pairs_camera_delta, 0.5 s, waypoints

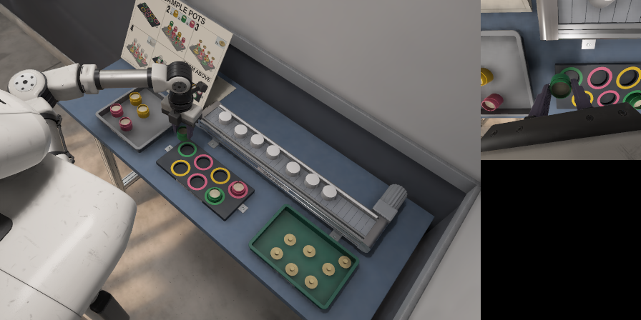R -177 -89 1169, -8 56 82, 88 43 -21, 38. Base. Camera 1004, 8 -57 -82

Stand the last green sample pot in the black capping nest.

position x=+11 y=+35 z=+11 rotation rx=-0.3 ry=+0.1 rz=-0.1 grip=-10
